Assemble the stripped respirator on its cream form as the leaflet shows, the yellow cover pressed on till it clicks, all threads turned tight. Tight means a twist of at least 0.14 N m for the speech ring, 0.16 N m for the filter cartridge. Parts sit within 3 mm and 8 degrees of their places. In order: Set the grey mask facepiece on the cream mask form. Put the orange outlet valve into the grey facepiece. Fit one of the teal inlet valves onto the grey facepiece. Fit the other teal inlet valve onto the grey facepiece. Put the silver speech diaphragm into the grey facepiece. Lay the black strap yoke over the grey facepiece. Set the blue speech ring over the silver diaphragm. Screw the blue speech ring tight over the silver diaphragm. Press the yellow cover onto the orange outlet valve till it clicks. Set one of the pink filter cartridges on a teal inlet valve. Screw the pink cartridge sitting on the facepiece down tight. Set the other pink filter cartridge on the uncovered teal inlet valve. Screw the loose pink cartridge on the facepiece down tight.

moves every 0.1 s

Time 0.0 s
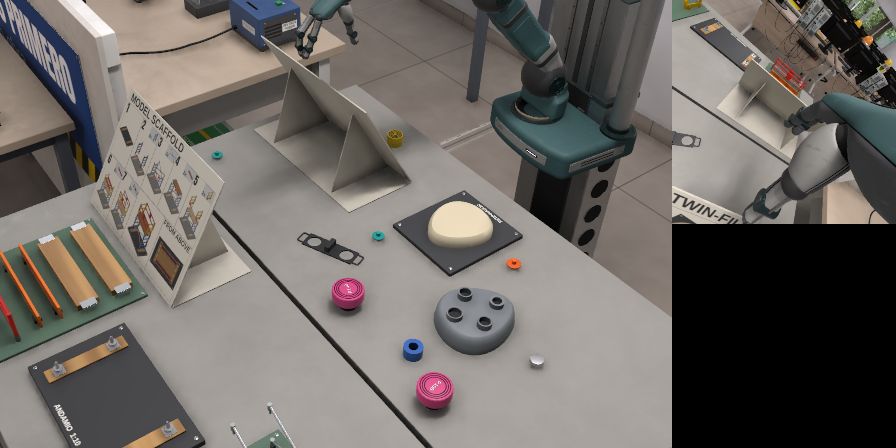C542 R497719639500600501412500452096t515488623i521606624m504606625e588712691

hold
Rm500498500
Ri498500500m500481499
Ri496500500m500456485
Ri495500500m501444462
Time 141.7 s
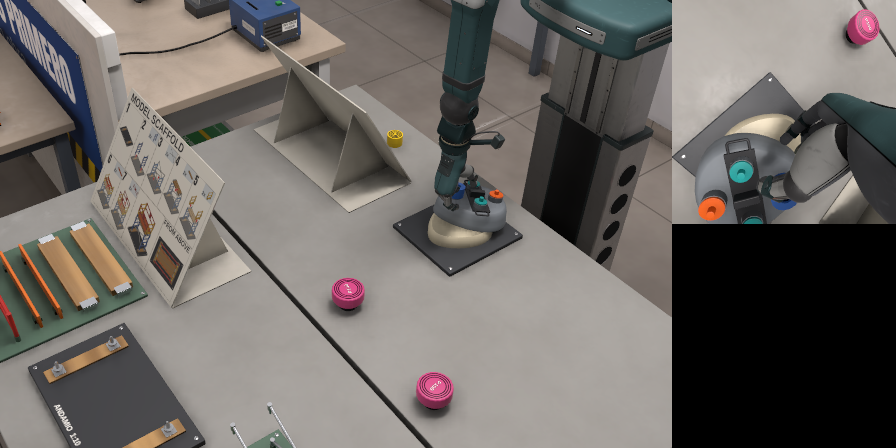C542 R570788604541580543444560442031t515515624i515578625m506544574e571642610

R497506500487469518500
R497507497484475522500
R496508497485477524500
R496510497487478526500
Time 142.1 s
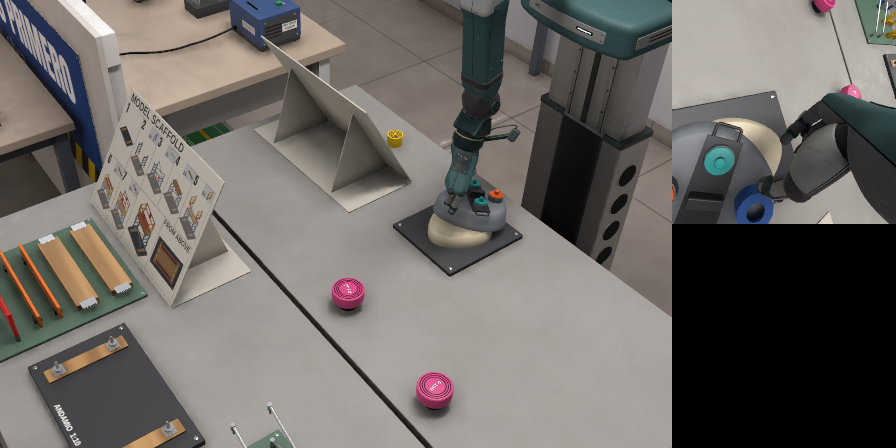C542 R566792603496594533462530413031t515516624i515578625m506544574e572645608

R496510497488479527500
R496511498489480529500
R497511498490483528500
R498510499494490518500
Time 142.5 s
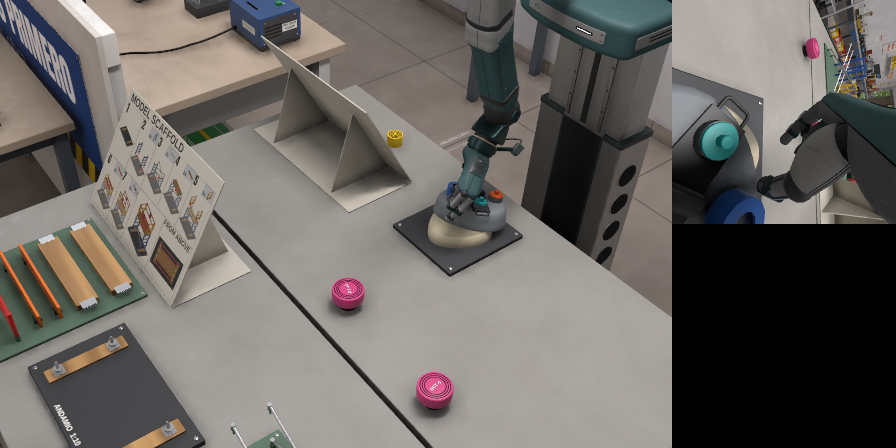C542 R563796601451587511484503401031t515515624i515578625m506544574e571664604

R499510500
R500509500
R501507500
R501505500t501499500
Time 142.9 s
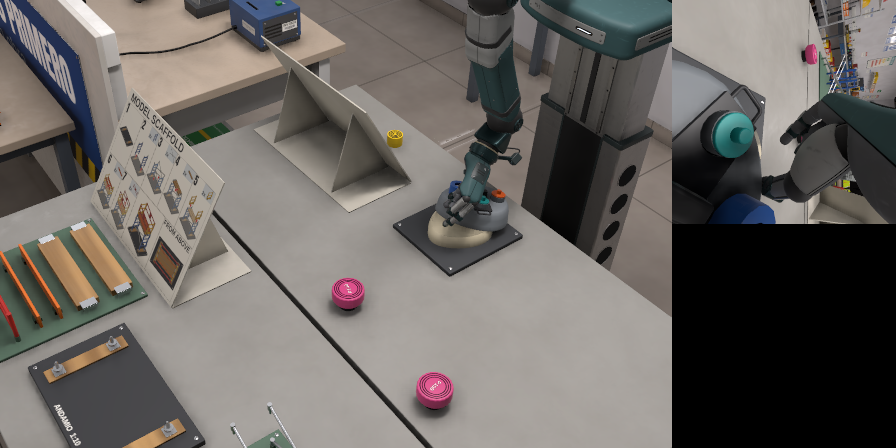C542 R563800601446584507486500401030t514516624i515578625m506544574e571670604

R500503500
hold
R500501500
hold
hold
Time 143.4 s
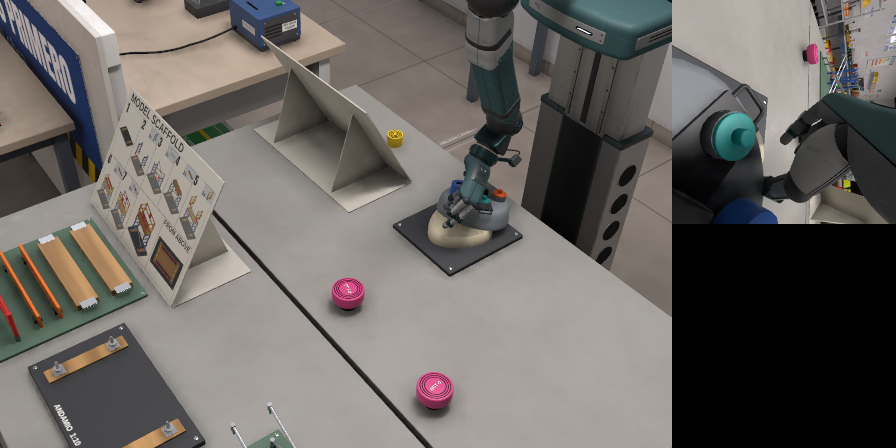C542 R563801601446584507486500401031t514516624i515578625m506544574e571671604

Rt502499500
Rt501505500i500495500
hold
hold
Rt500504500i500496500
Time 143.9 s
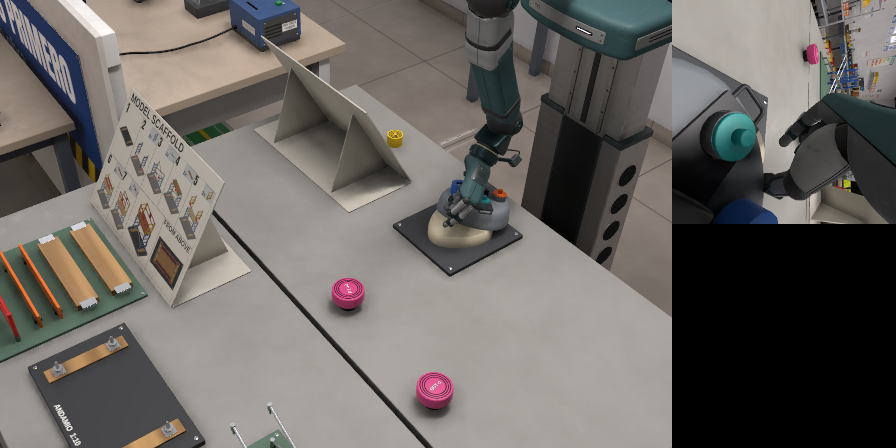C542 R563801601446584507486500401024t515520624i515574625m506544574e571671604

Rt500504500i500496500
Ri500496500
Rt500504500i500496500
Rt500504500i500496500
Rt500504500i500496500
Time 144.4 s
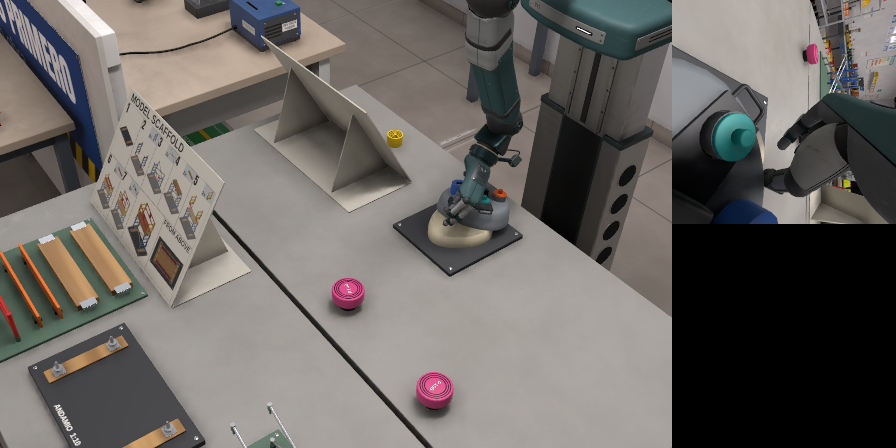C542 R563801601446584507486500401017t515525624i515569625m506544574e571671604

Rt500504500i500496500
Rt500504500i500496500
Rt500504500i500496500
Rt499504500i500496500
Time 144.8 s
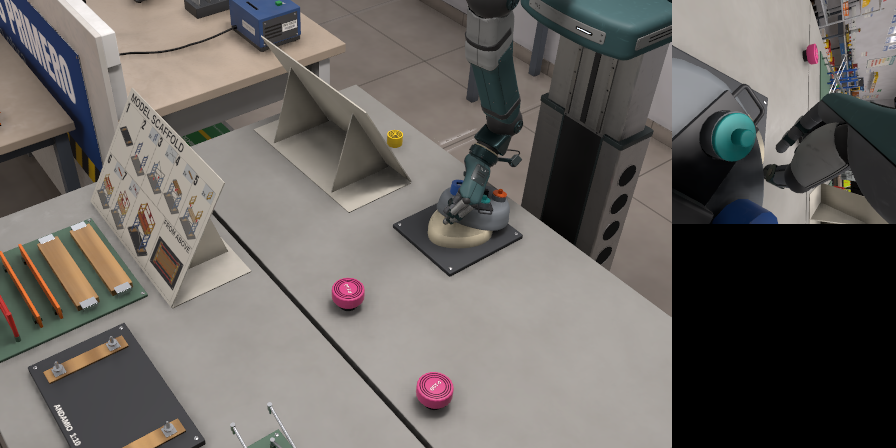C542 R563801601446584507486500401009t516530624i515564625m506544574e571671604

Rt499504500i500496500
Rt499504500i500495500
Rt500504500i500495500
Rt500504500i500495500
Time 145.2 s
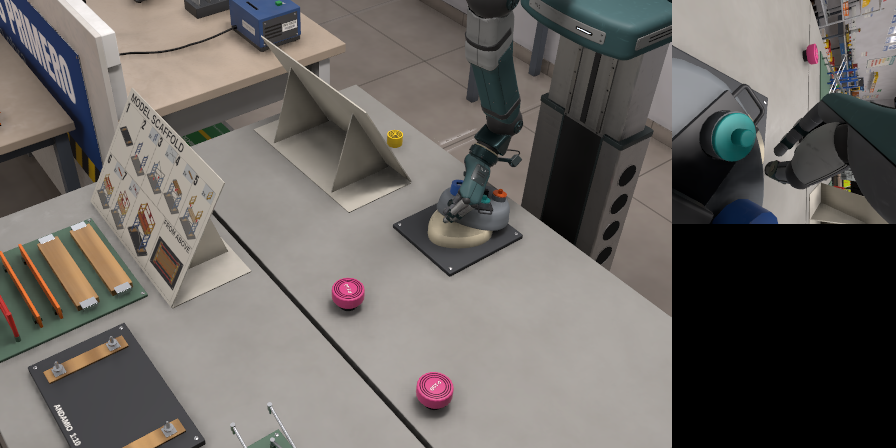C542 R563801601446584507486500401003t515534624i516559626m506544574e571671604

Rt500505500i500495500
Rt500505500i501495500
Rt500505500i501495500
Rt500505500
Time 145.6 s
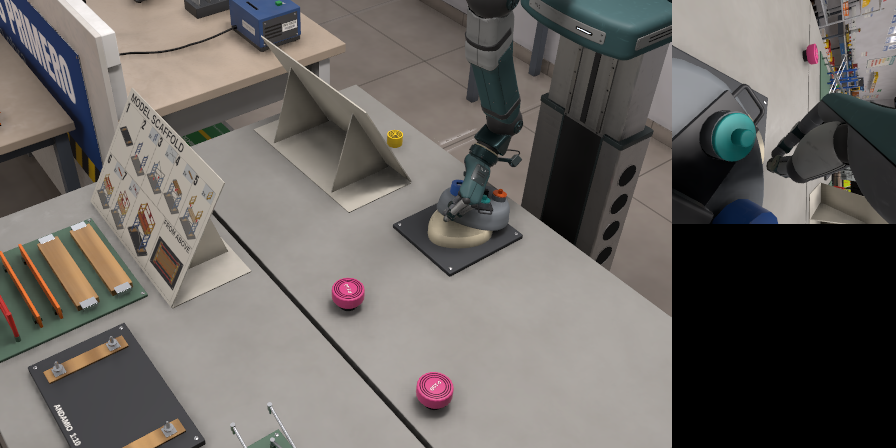C542 R563801601446584507486500401000t515540625i517553626m506544574e571671604

Rt500503499i500496499
Rt501511496i502488495m500500498
Rt501512495i502486495m500500497
Rt501505499i501495499m500500497
Rt501503499i501496499m500500497
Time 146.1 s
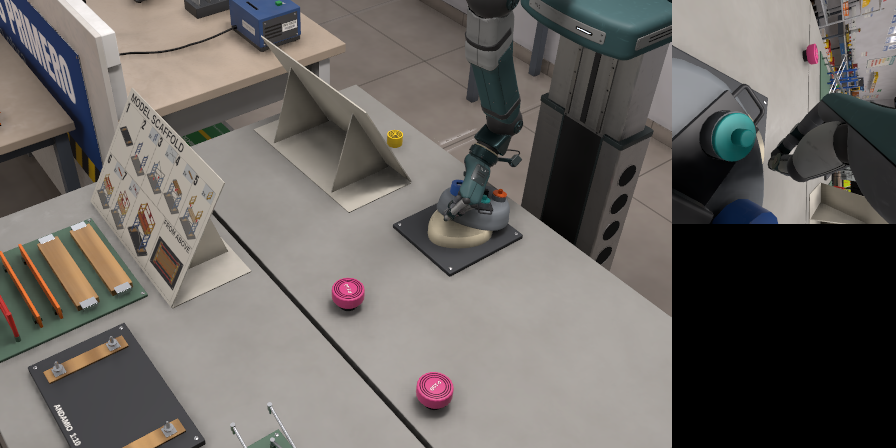C542 R563801601446584507486500401000t515541624i517551626m506544571e571671604

Rm500500497
Ri501498499
Ri500497499
hold
Rt500503499i500500499m500500501
Rt500504499m500500502
hold
Rt500503499i500501500m500500502
Ri500502500m500500502
Rt500503499m500500502
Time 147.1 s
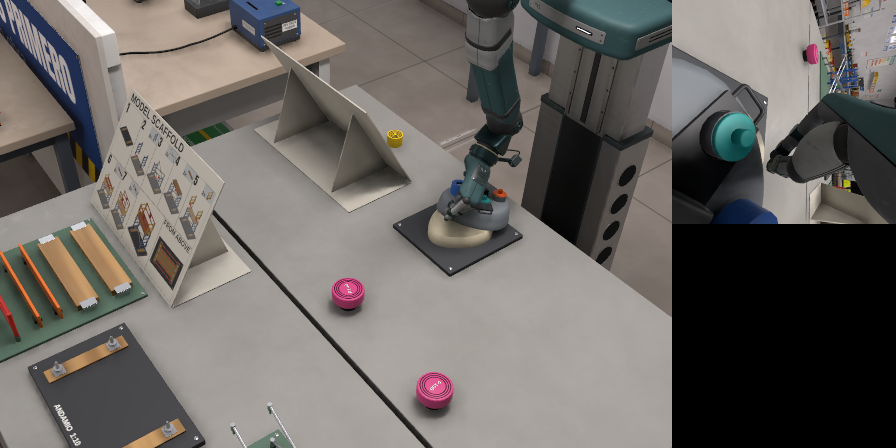C542 R563801601446584507486500401000t515539625i517550625m506544572e571671604

Rm500500502
hold
hold
hold
hold
hold
hold
hold
hold
hold
hold
hold
Rt500503499
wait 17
Ri500503500
hold
hold
Ri500502500
hold
Rm500500499
hold
hold
hold
hold
hold
hold
R500498500i500502500
R499489500t499496500i499509502m500500501
R498479500499501500500t499474503i497531504
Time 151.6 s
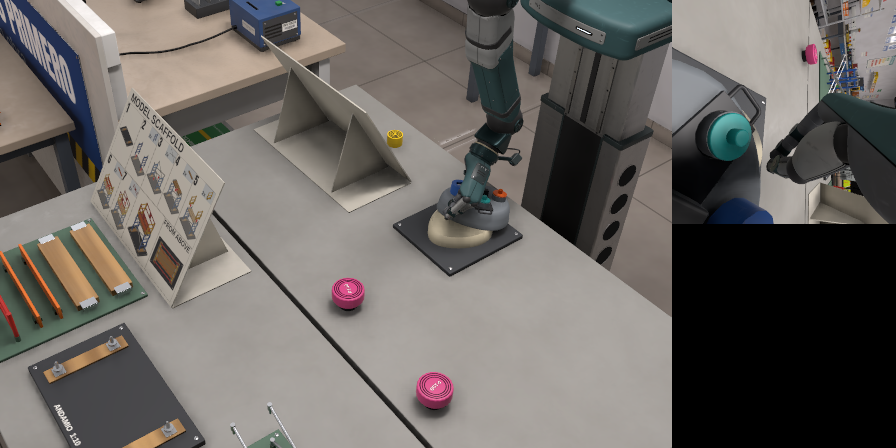C542 R562799600446584507486500401000t514538625i518551625m506544572e571669604

R491472500497505498500t500456500i498551499m500500502
R484469499495509496500t501453496i499550496
R478464499494512495500t501469495
R475460500493513495500
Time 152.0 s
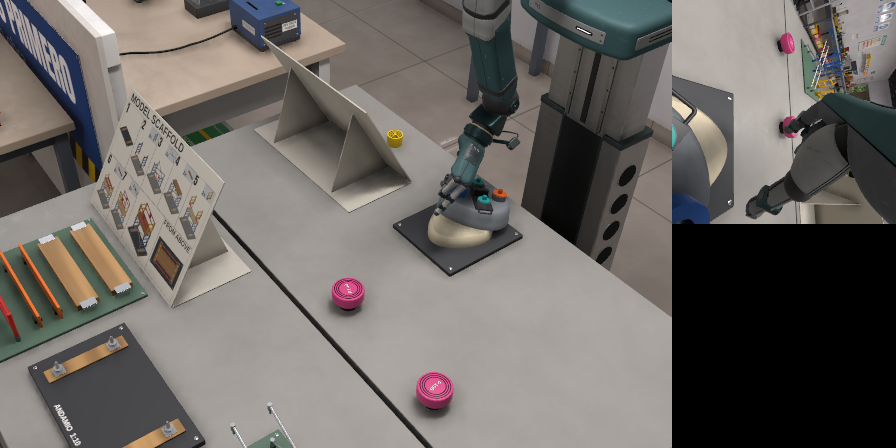C542 R558787600450586508477496403062t515495625i516599626m506543574e569654608

R474457501492514495500i500504499
R474456501491514495500t500499500
R473455501491514495500
R473456502491514495500
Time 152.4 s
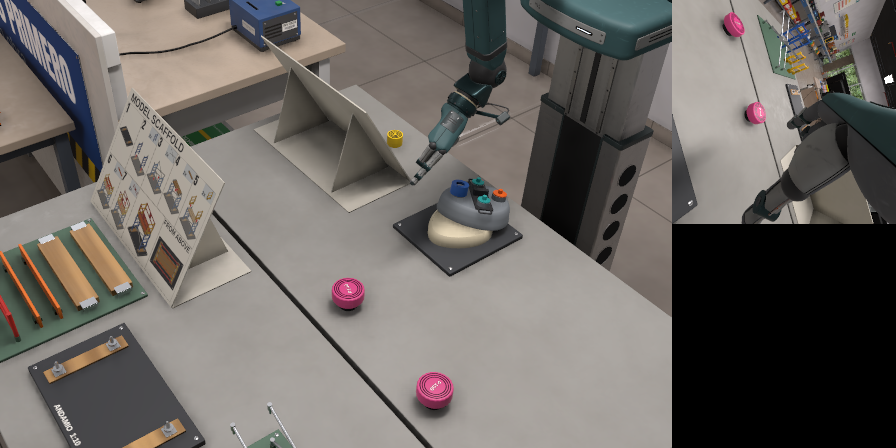C542 R546766600460592506453485413074t515486622i516607623m506544574e569632618

R476459503491513495500t501501500
R479464503492511496500i499499500
R483471502494509497500
R487479501496506498500t500501501
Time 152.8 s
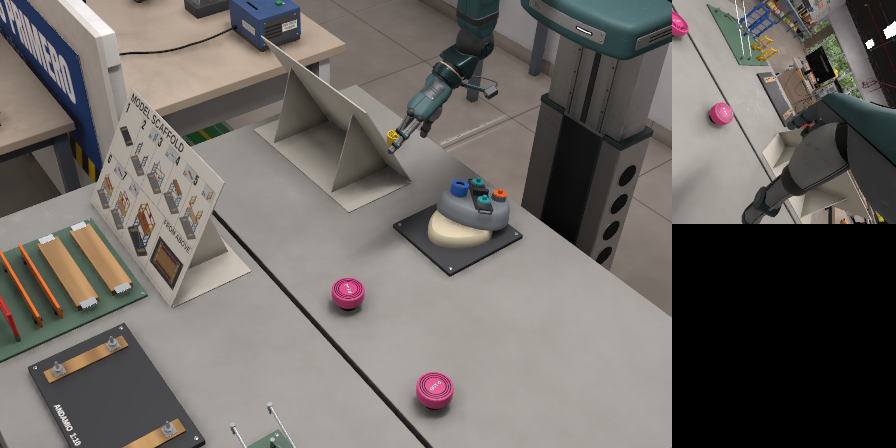C542 R537750600467594501438479424073t515487622i515606623m506544574e574617627

R492489501498503499500
R497496501
hold
hold
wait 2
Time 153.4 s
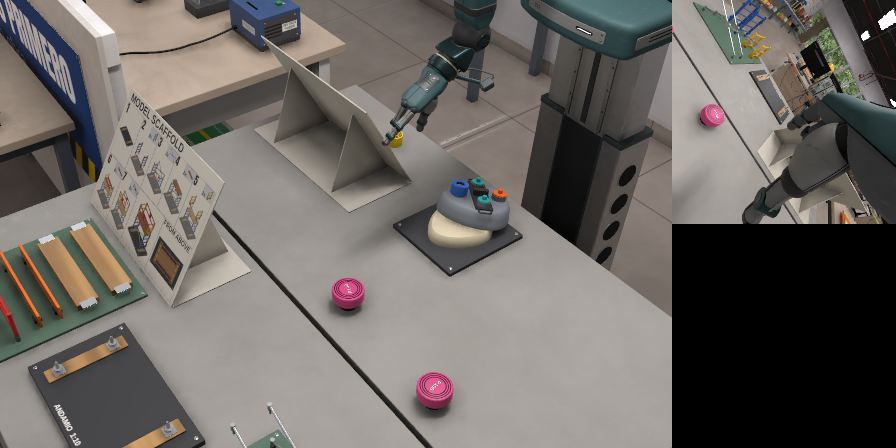C542 R535747601468595501436478427072t515488623i515606623m506544574e575614629

hold
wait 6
B500500498
B501500491
B501500481
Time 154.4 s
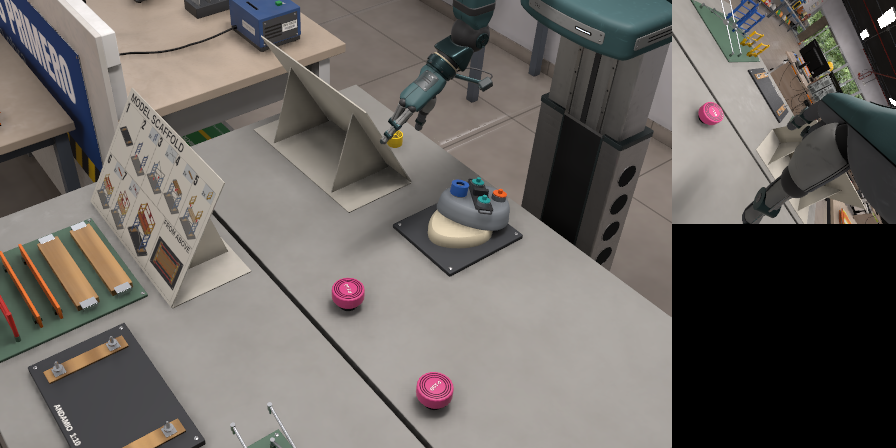C542 R534747602468595501434478428072t515488623i515606623m506544574e574614629

B502500471
R499500501 B502500462
B503500454
B503500446
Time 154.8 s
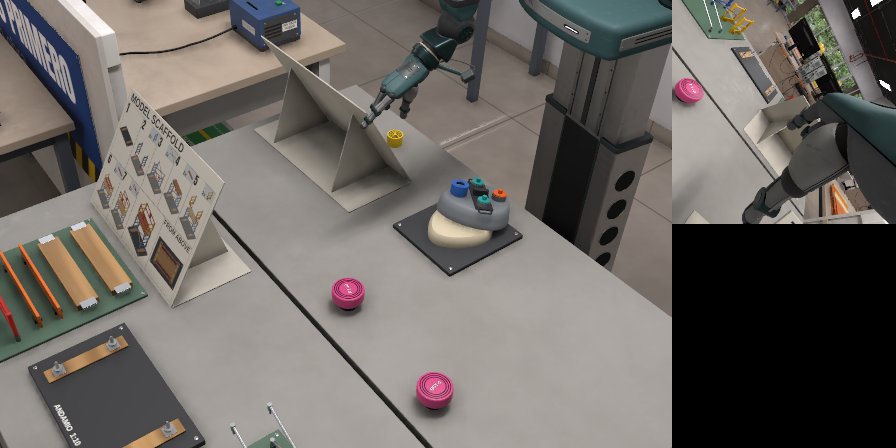C542 R526747614468595505427478435072t515488623i515606623m506544574e569614637

B504500440
R500500501 B504500434
B505500429
R500500501500500500500 B505500425
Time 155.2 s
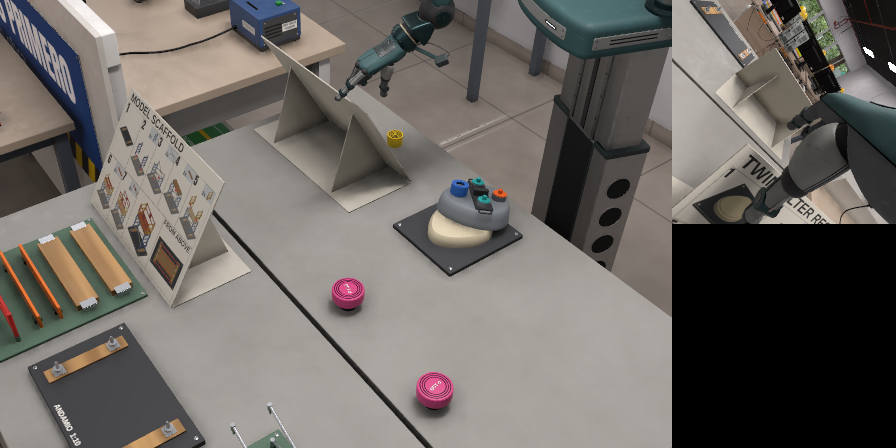C542 R513747641470595512414478453072t515488623i515606623m506544574e561614651

B505500422
B505500420
R500500501 B505500420
B505500420
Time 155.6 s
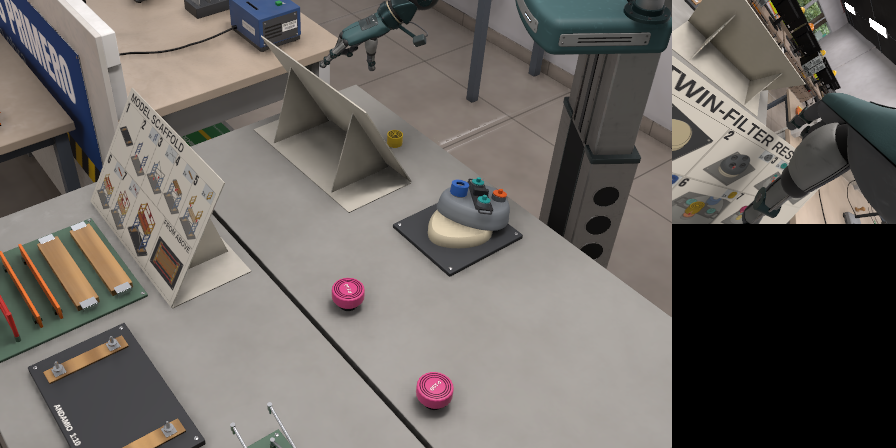C542 R507747672474595519405478475072t515488623i515606623m506544574e556615670

B505500422
B505500425
B505500429
B504500434
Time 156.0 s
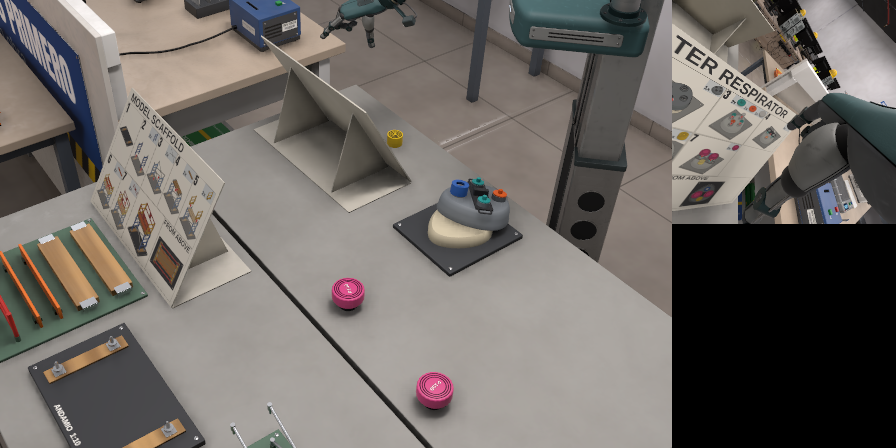C542 R508747701478595524402479497072t515488623i515606623m506544574e556615689

R500500500 B504500440
B504500447
B503500455
R500500499 B502500463
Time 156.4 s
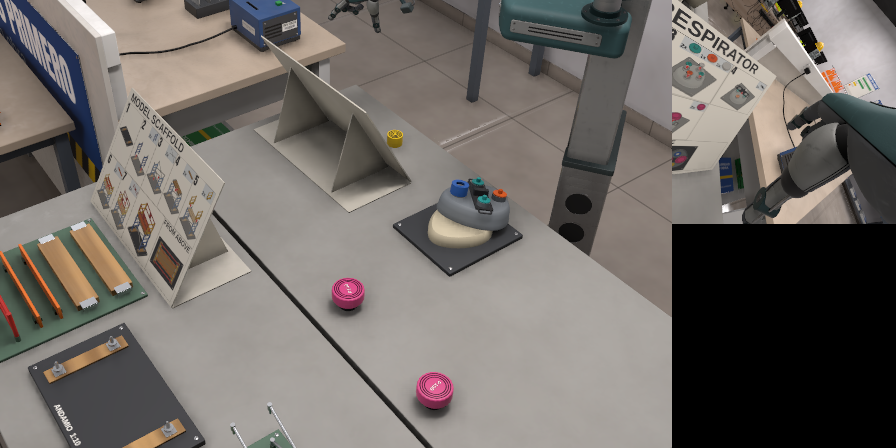C542 R512747721483595527403479512072t515488623i515606623m506544574e558615703

B502500472
B502500481
B501500491
R499500500 B497500499
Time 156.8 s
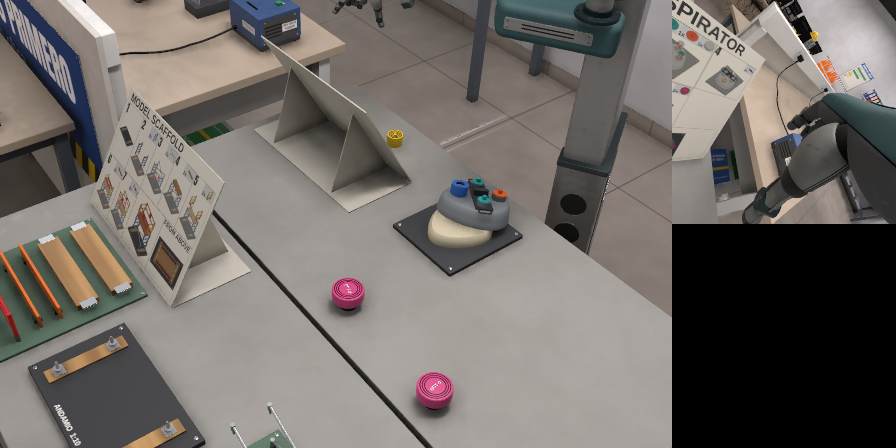C542 R514747727484595528404479517072t515488623i515606623m506544574e559615707

R500499499 B488500505
B476500510
B465499515
B455499519
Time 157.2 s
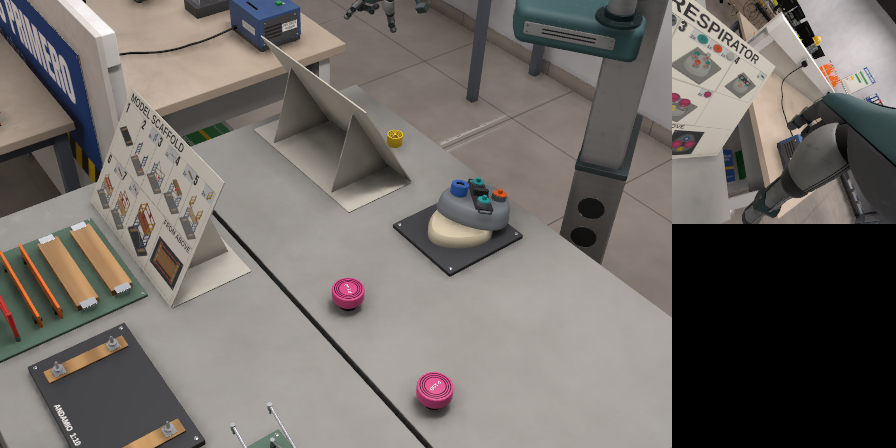C542 R523747718483595527403479514072t515488623i515606623m506544574e567614702

B447499520
B441499522
B438498525
B436498525
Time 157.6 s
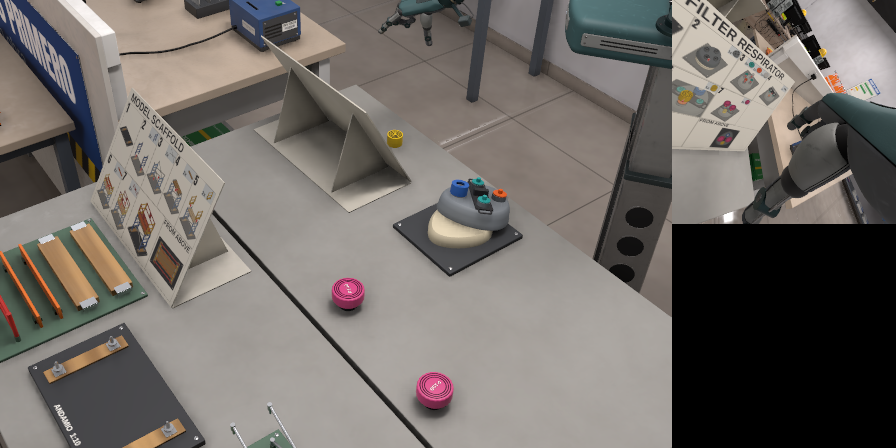C542 R545747700481595526403478507072t515488623i515606623m506544574e589614687

R500500499 B436498523
B439499522
B444499520
B451499518
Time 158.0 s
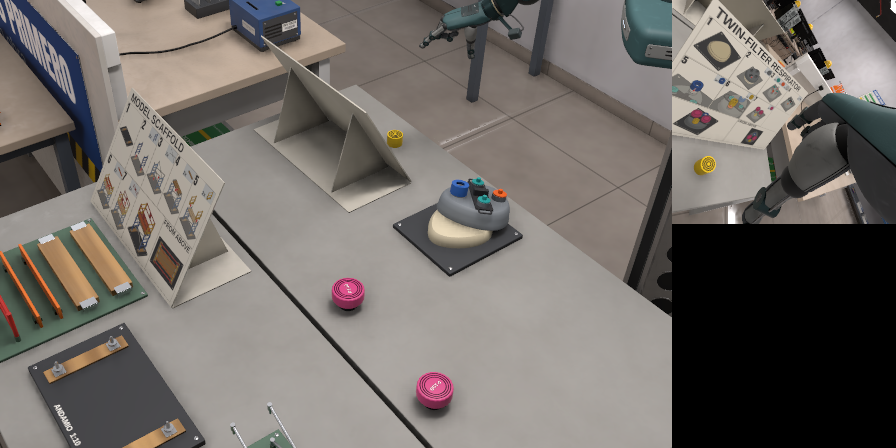C542 R568747684479595525402478500072t515488623i515606623m506544574e613615674

R499501501 B460499515
B471499510
R498501501 B482500506
B493500502
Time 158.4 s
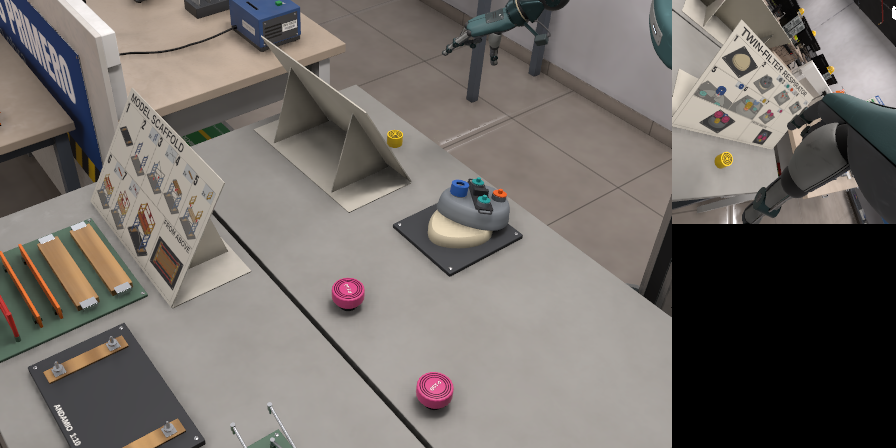C542 R578747678478595524402478498072t515488623i515606623m506544574e625615668

B501500507
B507500517
B510500528
B513500539
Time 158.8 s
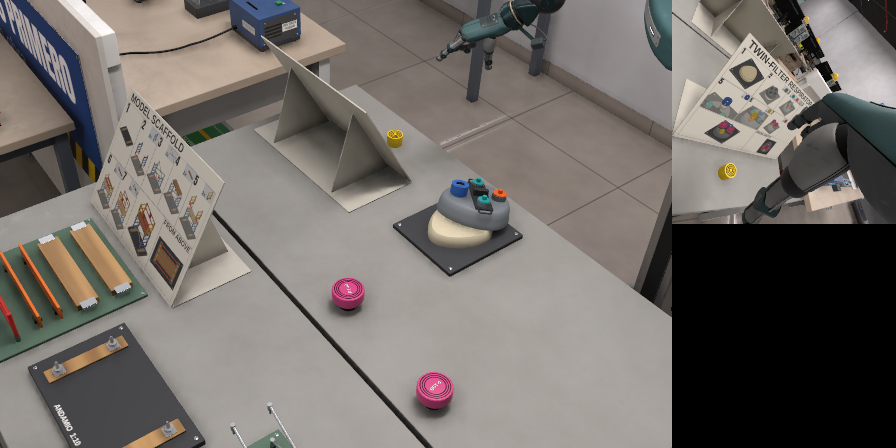C542 R574747673477595523403478493072t515488623i515606623m506544574e622615665

R500500499500500500500 B516500549
B520501557
R499500499 B522501565
B524501570
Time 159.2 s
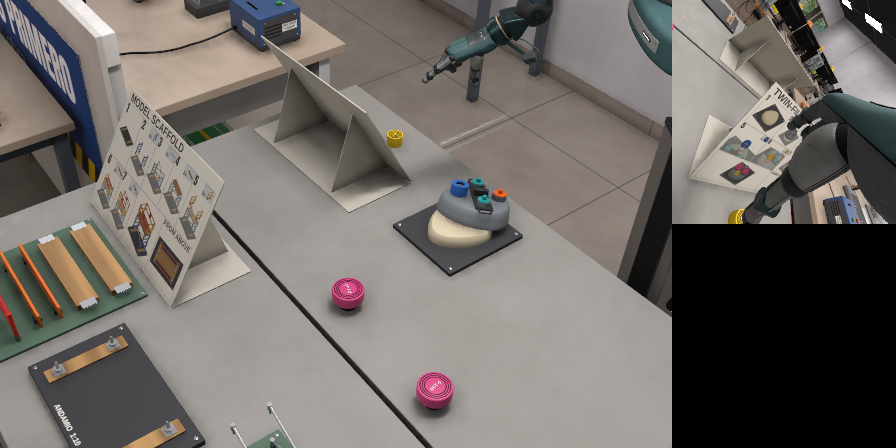C542 R563747648473595518406478474072t515488623i515606623m506544574e613615652

B525501574
B527502578
B527502580
B526502578
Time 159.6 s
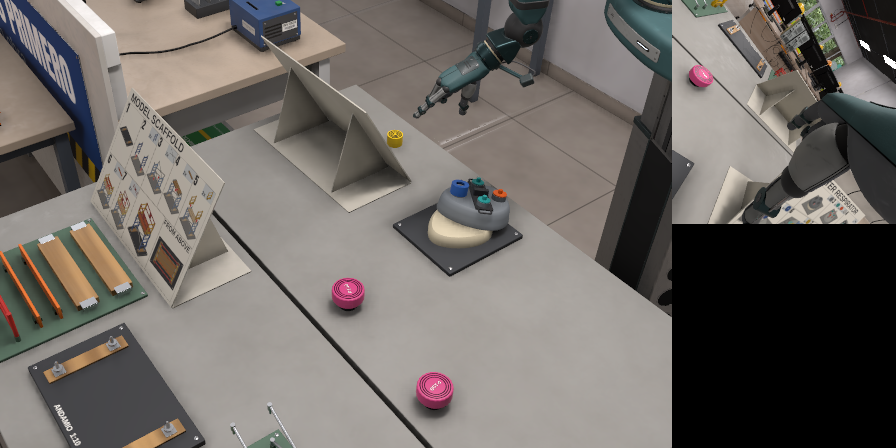C542 R555747616470595511414478453072t515488623i515606623m506544574e603615632

B526502576
B525502572
B523502567
B520501560
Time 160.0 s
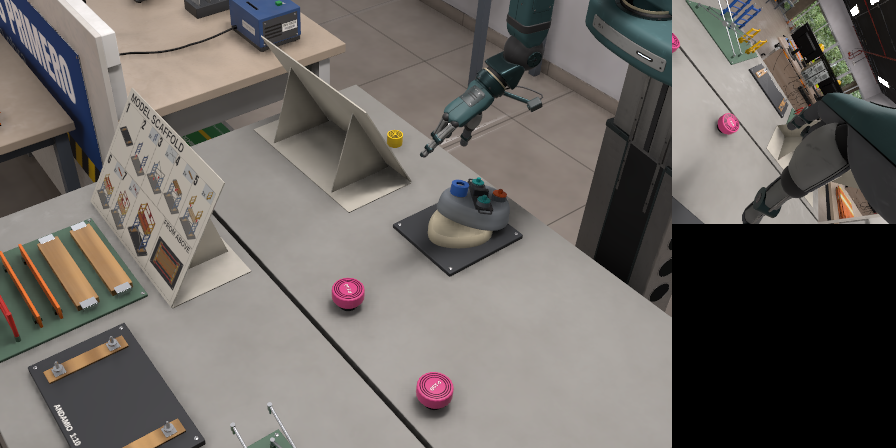C542 R555747586468595505427478436072t515488623i515606623m506544574e599615611

B518501551
B515501543
B511501533
R500500501 B508500522
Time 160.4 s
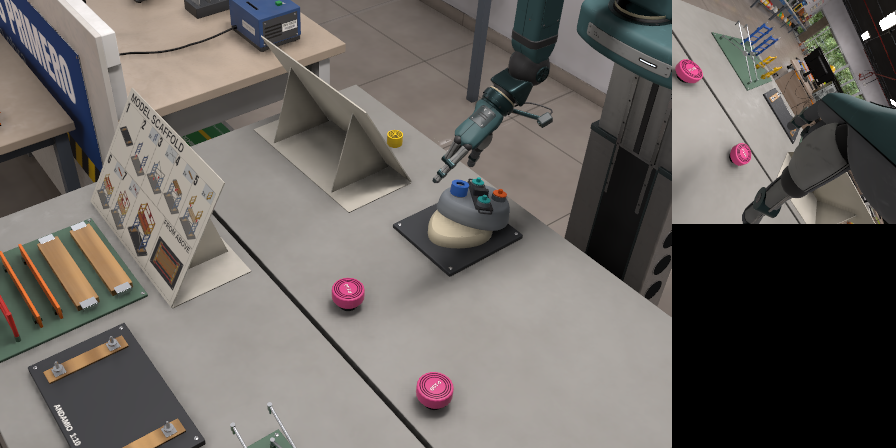C542 R558747570468595501435478427072t515488623i515606623m506544574e598615598

B504500511
R500500501
hold
hold
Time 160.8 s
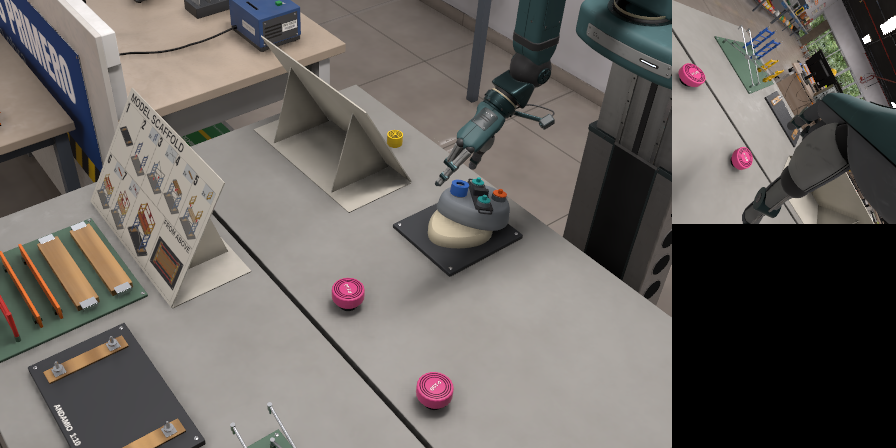C542 R559747568468595500436478427072t515488623i515606623m506544574e598615597

hold
hold
hold
hold
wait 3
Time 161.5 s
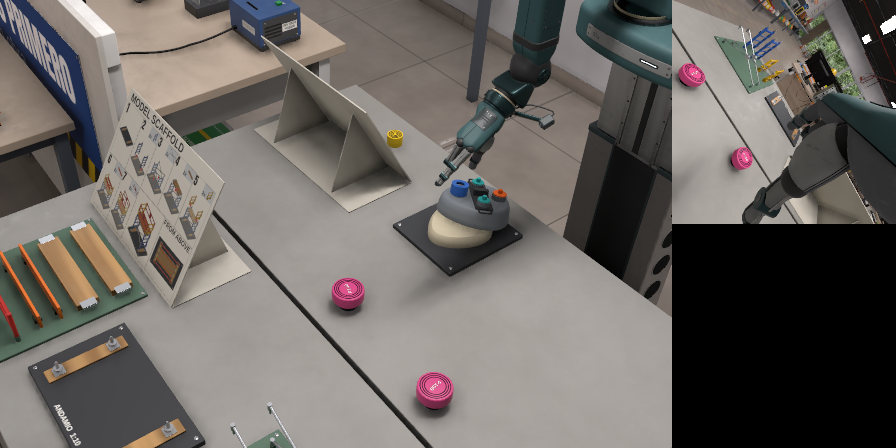C542 R559747568468595500436478427072t515488623i515606623m506544574e598615597

hold
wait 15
R503505507498503499500
R506512516496506499500
R509518522495508498500
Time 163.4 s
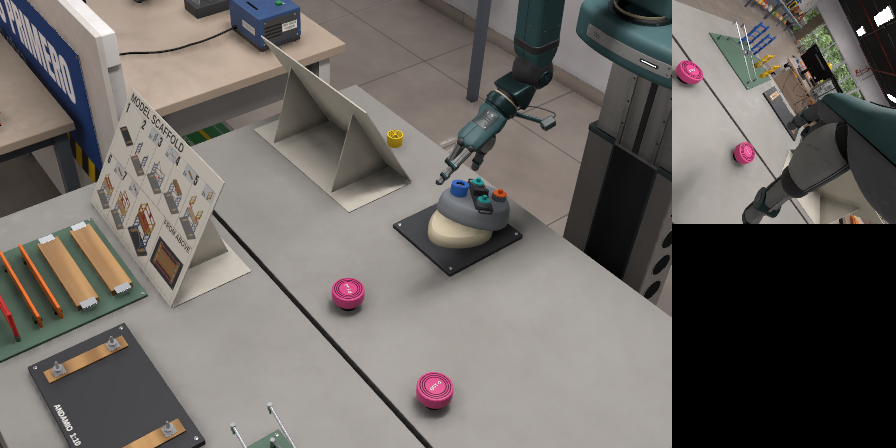C542 R560750573469595499431476431072t515488623i515606623m506544574e596617597

R511523527494510498500
R512528531492512498500
R513530533491514498500
R515528535491514497500
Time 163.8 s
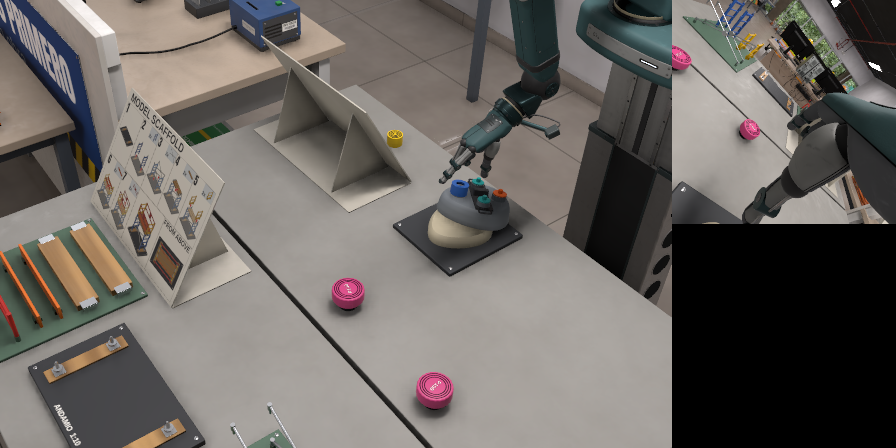C542 R565761584471596493420472446072t515488623i515606623m506544574e585632598

R517526537492515497500
R516527536492515498500
R515529533492514498500
R513532529492514499500
